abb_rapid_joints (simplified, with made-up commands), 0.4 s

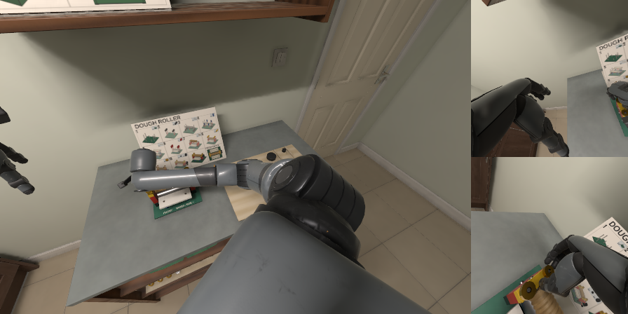R joints 32 32 -42 92 16 -70 52, 646 -144 132, -1 0 -100, 100 -6 -1, 29, tips 17 23 124, 26 69 125, 6 70 125, -13 40 63. L joints 92 57 -67 92 -107 79 -124, 604 58 431, 0 0 -100, -100 0 0, 96, tips 17 13 122, 29 -106 123, 6 -107 125, -18 -107 121. Torso joints 756. Base. Head -53 47. Camera 98 -63 711, 41 -54 -73, -80 -61 0
T_ROB_R: MoveAbsJ [31.6,31.6,-42.0,91.6,16.0,-70.0,52.3], v10, fine, tool0;
T_ROB_R: g_MoveTo 29.4;
T_ROB_R: Set_thumb [17.2,23.4,123.8];
T_ROB_R: Set_index [25.5,69.1,124.7];
T_ROB_R: Set_middle [5.6,69.6,124.6];
T_ROB_R: Set_ring [-13.2,40.0,62.8];
T_ROB_L: MoveAbsJ [92.0,57.4,-66.9,92.0,-107.3,79.0,-124.0], v10, fine, tool0;
T_ROB_L: g_MoveTo 96.0;
T_ROB_L: Set_thumb [16.9,12.6,122.0];
T_ROB_L: Set_index [29.1,-106.0,123.5];
T_ROB_L: Set_middle [5.6,-106.9,124.6];
T_ROB_L: Set_ring [-18.0,-107.0,121.0];
Set_torso [756.3];
Set_base [0.0,0.0,0.0];
Set_head [-52.7,47.0];

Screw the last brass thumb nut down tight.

T_ROB_R: MoveAbsJ [38.8,42.7,-43.4,87.2,62.5,-54.0,-8.9], v150, fine, tool0;
T_ROB_R: g_MoveTo 29.1;
T_ROB_R: Set_thumb [16.9,23.6,123.8];
T_ROB_R: Set_index [25.3,69.2,124.7];
T_ROB_R: Set_middle [5.6,69.6,124.8];
T_ROB_R: Set_ring [-13.1,39.8,66.8];
T_ROB_L: MoveAbsJ [92.0,57.4,-67.0,91.8,-107.4,79.0,-124.1], v10, fine, tool0;
Set_base [-0.1,0.0,0.0];
